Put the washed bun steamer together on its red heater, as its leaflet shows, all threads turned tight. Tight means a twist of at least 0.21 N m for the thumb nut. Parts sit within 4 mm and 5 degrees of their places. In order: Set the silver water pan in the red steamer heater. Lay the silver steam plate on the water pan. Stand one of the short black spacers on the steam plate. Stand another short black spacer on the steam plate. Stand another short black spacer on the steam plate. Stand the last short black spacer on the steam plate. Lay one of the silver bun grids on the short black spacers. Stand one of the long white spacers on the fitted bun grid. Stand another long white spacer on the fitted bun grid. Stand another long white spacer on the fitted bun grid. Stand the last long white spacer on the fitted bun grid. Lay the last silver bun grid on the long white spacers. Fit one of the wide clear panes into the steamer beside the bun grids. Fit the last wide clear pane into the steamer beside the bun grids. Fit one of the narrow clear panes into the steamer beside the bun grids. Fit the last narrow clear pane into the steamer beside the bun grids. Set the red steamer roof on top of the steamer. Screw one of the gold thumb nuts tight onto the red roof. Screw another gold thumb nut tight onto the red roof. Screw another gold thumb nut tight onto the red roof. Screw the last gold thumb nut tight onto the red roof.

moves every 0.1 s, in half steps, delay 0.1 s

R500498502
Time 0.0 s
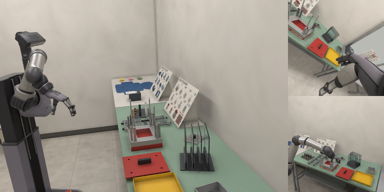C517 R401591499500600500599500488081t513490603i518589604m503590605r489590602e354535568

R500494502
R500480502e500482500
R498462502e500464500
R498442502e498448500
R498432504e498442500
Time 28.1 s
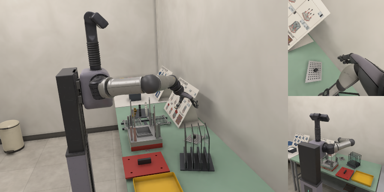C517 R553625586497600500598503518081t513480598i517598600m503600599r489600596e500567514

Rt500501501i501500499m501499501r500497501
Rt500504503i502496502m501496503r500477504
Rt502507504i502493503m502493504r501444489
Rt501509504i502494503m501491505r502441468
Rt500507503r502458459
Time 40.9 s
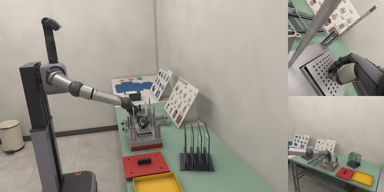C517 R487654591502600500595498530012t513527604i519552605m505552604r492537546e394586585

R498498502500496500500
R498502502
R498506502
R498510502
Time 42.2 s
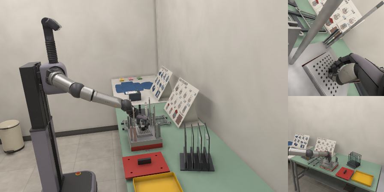C517 R487657592502600500595498532012t513527604i520552605m506552604r492537546e395588586

R498494502t500498500i500502500m500502500
R498470502t500497500i500503500m500503500
R498438506500502500500t500496500i500504500m500504500
R496398518502506500500t500490500i500510500m500510500r500499504
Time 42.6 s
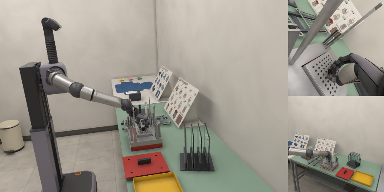C517 R487654592502600500595498532019t512524604i520555605m505556604r492537546e394586585

R495368534506510502500m500508501e474446470
R493348544508512502500t500493500r500499504
R495340550508514502500r500499504
R495336552508514502500m500501500r500499504
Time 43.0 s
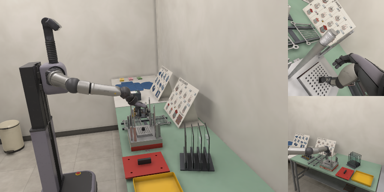C517 R486632598502600504596498526036t512515604i520564605m506564605r492535551e391577581

R495338556508516502500r500499504
R493342562508518502500r500499503
R491352574510520502500
R490390600514524502500e512464516
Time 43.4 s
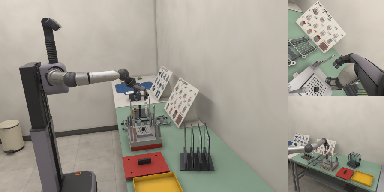C517 R485607607501600508599497517037t512514604i520564605m506564605r492534555e390568581

R488438624516528502500e518478520
R488498638518532500500e522494522
R490546642518532498500e528506526
R490582638518530498500
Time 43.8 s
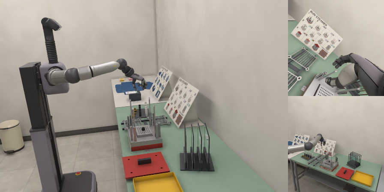C517 R484602627503599517600497501037t512514604i520564605m506564605r492534555e393565584

R488598636518528498500
R488604634518528498500
R488604634518528496500
R488604632518528496500e553536567
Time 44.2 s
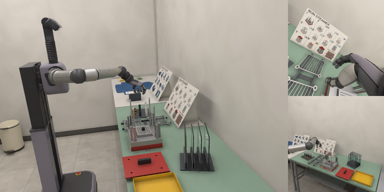C517 R483618649507597525599496485037t512514604i520564605m506564605r492534556e400568591

R486606632518528498500e553550575
R486606632518528498500
R488606632518528498500
R488604634518528496500
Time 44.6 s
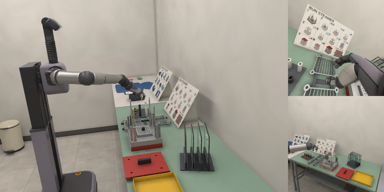C517 R481635670513594532595498470037t512514604i520564605m506564605r492534556e408576604

R488604630516528496500
R488600616514524496500
R490596596512520498500
R491586566508514498500e501564574
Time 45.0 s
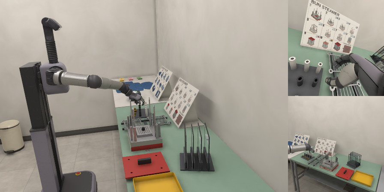C517 R480650687518591537591499458037t512514604i520564605m506564605r492534556e413584618

R493572538
R496548516
hold
hold
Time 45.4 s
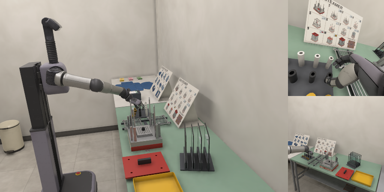C517 R480661694520590538589500454037t512514604i520564605m506564605r492534556e413593628

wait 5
R498500500
hold
hold
R496522500502500500500t500508500i500492500m500492500
